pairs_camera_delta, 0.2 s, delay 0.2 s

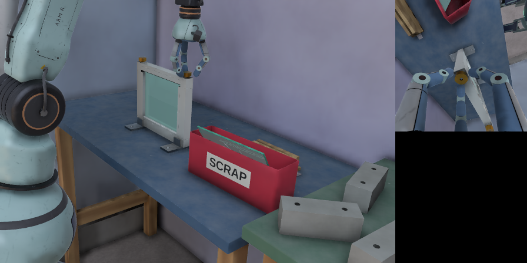R -29 -175 1184, -5 93 37, -97 -14 22, 34, tips 0 -25 147, 22 12 146, -22 12 146. Base. Camera 512, 5 -93 -36

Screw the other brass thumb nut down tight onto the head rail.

position x=+0 y=+0 z=+0 rotation rx=+2.4 ry=-44.2 rz=-17.9 grip=-11 thumb thumb_x=+0 thumb_y=+7 thumb_z=+0 index index_x=-5 index_y=-3 index_z=+0 middle middle_x=+5 middle_y=-3 middle_z=+0
